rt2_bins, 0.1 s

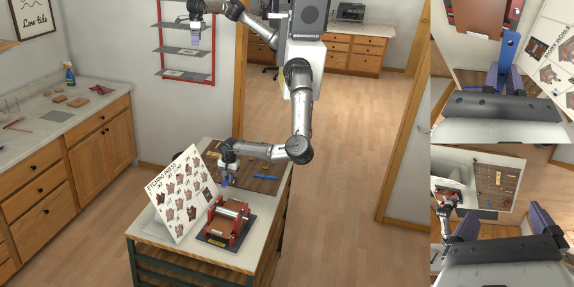R 544 -87 699, 0 0 -100, 0 -100 0, 94. L 350 419 178, 0 0 -100, 94 -35 0, 19. Base. Camera 345 1841 1195, 4 -86 -50, -100 -5 1

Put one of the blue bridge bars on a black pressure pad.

0 128 128 128 128 128 128 0 136 146 130 128 127 127 254 128 128 128
